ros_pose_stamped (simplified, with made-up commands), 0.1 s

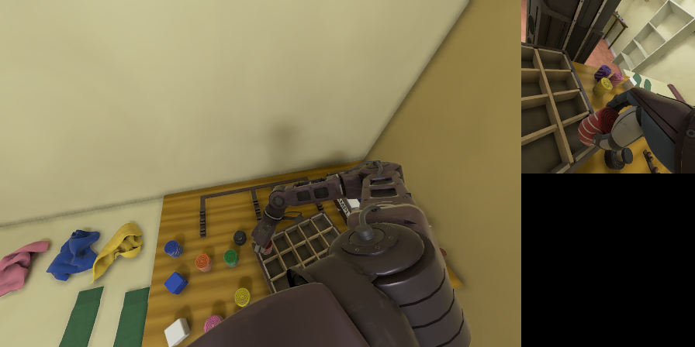R 271 -156 945, 0 0 -100, -41 91 0, 36, tips 13 15 105, 20 63 105, 5 64 105, -8 34 54, -18 33 49. Base. Camera 115 -43 1586, 54 -32 -78, -52 -85 0
pose: {position: {x: 0.2706, y: -0.1560, z: 0.9452}, orientation: {x: -0.208, y: 0.978, z: -0.001, w: 0.002}}
gripper: {position: 0.0362}
thumb: {thumb_x: 0.0125, thumb_y: 0.0145, thumb_z: 0.1048}
index: {index_x: 0.0198, index_y: 0.0630, index_z: 0.1055}
middle: {middle_x: 0.0053, middle_y: 0.0636, middle_z: 0.1052}
ring: {ring_x: -0.0081, ring_y: 0.0337, ring_z: 0.0541}
little: {little_x: -0.0178, little_y: 0.0329, little_z: 0.0489}
base: {forward: 0.0000, left: 0.0000, turn_left: 0.000}

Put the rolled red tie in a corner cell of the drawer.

pose: {position: {x: 0.2656, y: -0.1615, z: 0.9450}, orientation: {x: -0.207, y: 0.978, z: 0.001, w: 0.000}}
gripper: {position: 0.0339}
thumb: {thumb_x: 0.0126, thumb_y: 0.0166, thumb_z: 0.1047}
index: {index_x: 0.0197, index_y: 0.0621, index_z: 0.1054}
middle: {middle_x: 0.0054, middle_y: 0.0636, middle_z: 0.1050}
ring: {ring_x: -0.0081, ring_y: 0.0337, ring_z: 0.0549}
little: {little_x: -0.0177, little_y: 0.0329, little_z: 0.0496}
